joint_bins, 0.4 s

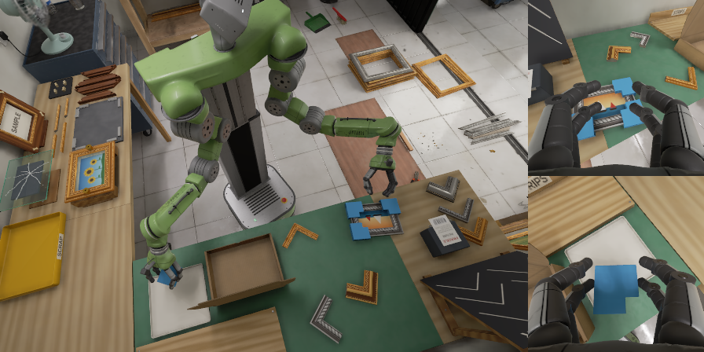R joints 55 -33 81 70 35 -99 117, 375 -587 159, 40 -43 -81, -77 -64 -4, 65, tips 18 -40 146, 18 41 147, -18 40 148, -18 -41 147. L joints 34 -13 65 57 92 -110 57, 579 283 173, 61 -59 -53, -70 -71 -1, 44, tips 18 30 147, 18 -30 147, -18 -30 147, -18 29 147. Torso joints 745. Base. Camera 700 -263 1162, -41 19 -89, 56 82 -8

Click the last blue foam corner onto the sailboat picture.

128 128 128 128 128 128 128 132 128 128 128 128 128 128 128 128 127 128 128 128 128 127 128 129 128 128 128 89 128 128 128 128 128 128 128 128 128 128 128 128 128 129 140 132
